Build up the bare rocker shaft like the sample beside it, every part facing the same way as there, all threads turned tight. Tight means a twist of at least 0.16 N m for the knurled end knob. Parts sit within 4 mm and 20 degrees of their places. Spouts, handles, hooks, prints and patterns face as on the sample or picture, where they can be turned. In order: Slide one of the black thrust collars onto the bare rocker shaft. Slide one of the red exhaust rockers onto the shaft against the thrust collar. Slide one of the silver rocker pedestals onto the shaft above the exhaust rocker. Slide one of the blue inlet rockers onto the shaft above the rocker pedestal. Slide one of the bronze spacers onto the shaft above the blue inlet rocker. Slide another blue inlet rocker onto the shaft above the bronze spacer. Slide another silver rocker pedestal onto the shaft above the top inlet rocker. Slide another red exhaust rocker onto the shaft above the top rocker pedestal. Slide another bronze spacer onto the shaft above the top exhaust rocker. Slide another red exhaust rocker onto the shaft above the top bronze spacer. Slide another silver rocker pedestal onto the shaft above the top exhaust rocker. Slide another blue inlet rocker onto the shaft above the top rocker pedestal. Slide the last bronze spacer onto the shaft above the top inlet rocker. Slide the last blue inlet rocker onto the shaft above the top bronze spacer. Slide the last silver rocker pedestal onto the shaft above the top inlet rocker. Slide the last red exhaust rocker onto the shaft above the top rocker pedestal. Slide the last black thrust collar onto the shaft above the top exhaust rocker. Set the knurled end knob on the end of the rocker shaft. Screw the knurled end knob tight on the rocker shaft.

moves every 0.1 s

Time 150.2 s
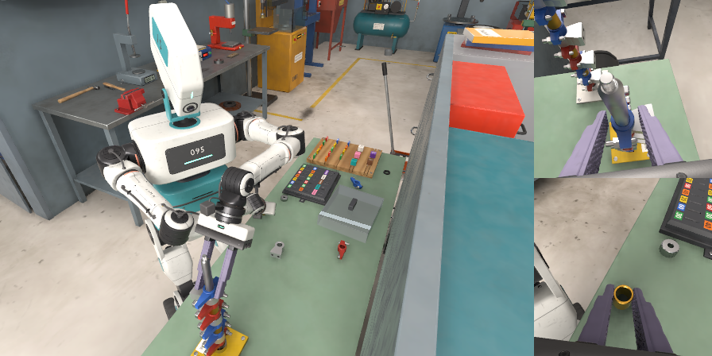C536 R497729504513572568598500481026e435660410 L464664358473581447411500545054e518620459

hold
hold
hold
R500490499 L504494508
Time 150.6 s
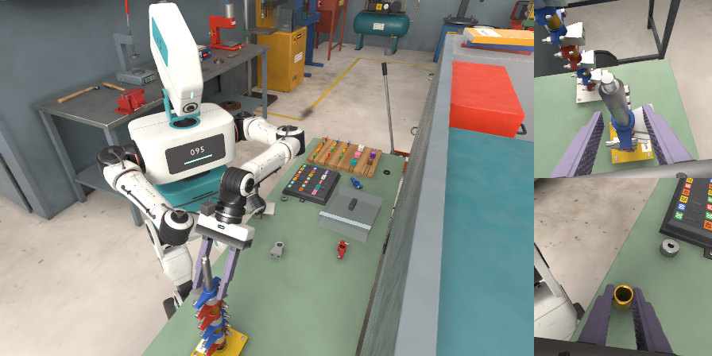C536 R497729504513572568598500481026e435660410 L464664358473581448411500545056e518620459

R500478498500501500500 L508487516
R499467491500505500500 L516481525500497500500
R497462482500510500500 L523481531500494500500
R497461470500515500500e480458472 L533493532501487500500
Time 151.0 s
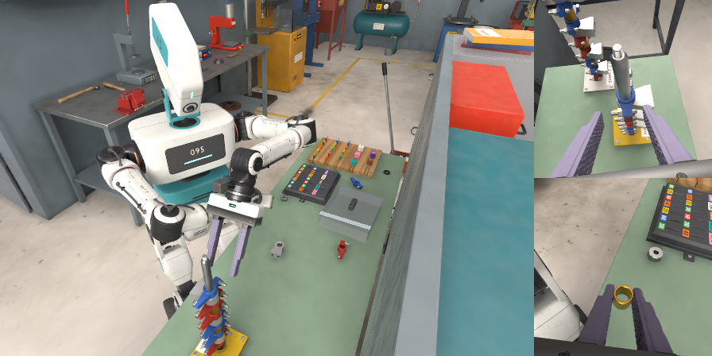C536 R496714499521572566595500470026e432650404 L473656370477581445408500539056e528615467

R496464462500519500500 L541507530501479500500
R494466458500522500500 L546517528501475499500
R494466458501522500500 L548521527502473499500
R494467457501522501500 L548522528502472500500
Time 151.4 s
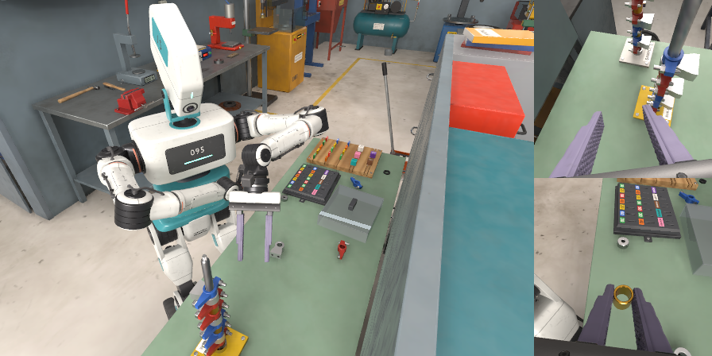C536 R494699480541572556581499441026e418628392 L493664382499581442400500502056e538612479

R494468456500522501500 L548521529501472500500
R493468456500523501500 L548520530501472500500e512497521
R493467456500523501500 L547519531501473500500e510498519
R493467455500523500500 L546519532501473500500e510501517
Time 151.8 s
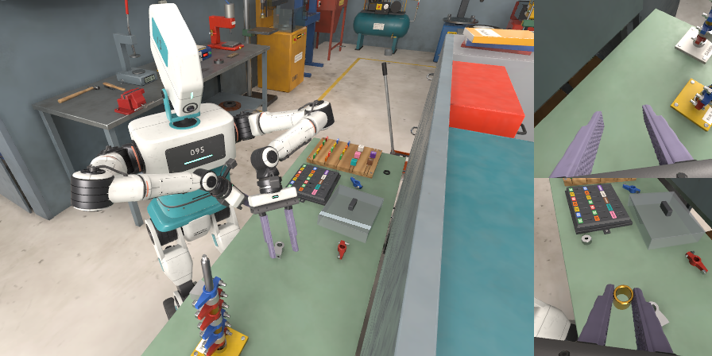C536 R491684461558572539556500417026e400611389 L514672395522582447408500461056e544612489

R494468455500523500500 L547519533501473500500e509503516
R493467455500522500500 L546518534501473500500
R492467455500522501500 L545516535501473500500
R492467454500523501500e465481507 L545515537501473500500
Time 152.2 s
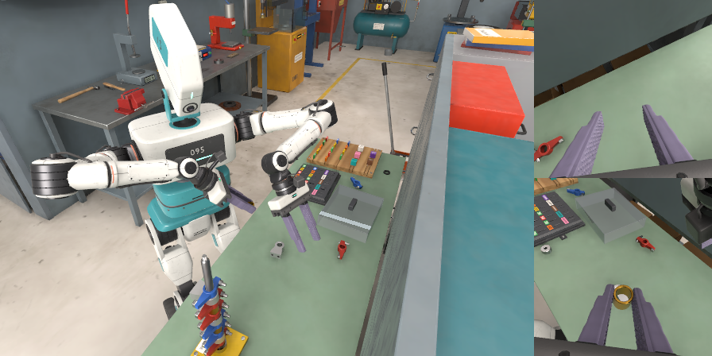C536 R487670441567572518525500403026e382602390 L534680410541582460431500428056e549614497

R492468454500523500500e468482510 L544514538500474500500
R492468454500523500500e471485510 L543514539500475500500
R491467454500523500500e475487511 L543513539501475499500
R490467454500522500500e479487512 L542511540501475499500
